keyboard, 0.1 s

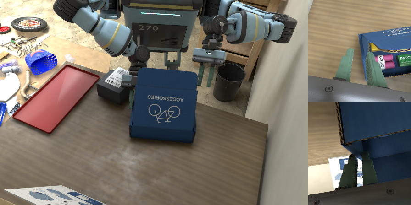R -38 822 732, -6 60 -79, 100 1 -7, 10. L 218 691 741, -14 73 -67, -91 18 38, 23. Base. Camera 906, 4 73 68, 100 -5 0

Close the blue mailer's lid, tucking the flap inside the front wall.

R> x3 L> r8 s6 i2 e6 l4 z3
